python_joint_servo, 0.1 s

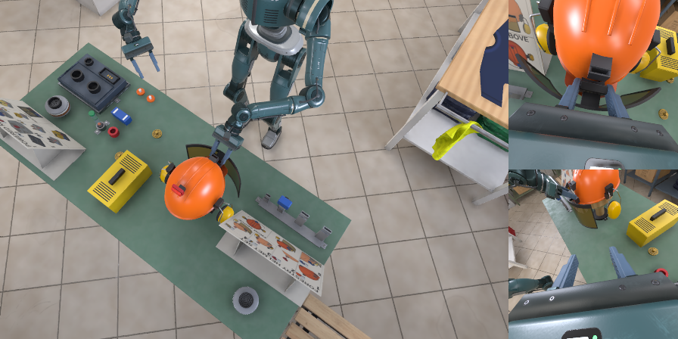R joints 94 57 -98 84 -45 48 -56, 577 -208 324, 33 73 -60, 91 -42 -1, 58. L joints 58 31 -56 80 -148 64 43, 678 201 215, 71 -2 -70, -1 -100 1, 45. Torso joints 460. Base. Camera 1084 575 1466, -33 -17 -93, -57 82 5
right.servo_j([1.645, 0.995, -1.706, 1.472, -0.786, 0.846, -0.973])
right.gripper.move(0.058)
left.servo_j([1.015, 0.544, -0.982, 1.398, -2.582, 1.111, 0.744])
left.gripper.move(0.045)
torso.move(0.460)
base.move(0.000, 0.000, 0.000)

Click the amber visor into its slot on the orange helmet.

right.servo_j([1.642, 0.989, -1.705, 1.463, -0.784, 0.847, -0.978])
left.servo_j([1.013, 0.536, -0.985, 1.375, -2.588, 1.091, 0.740])
left.gripper.move(0.035)
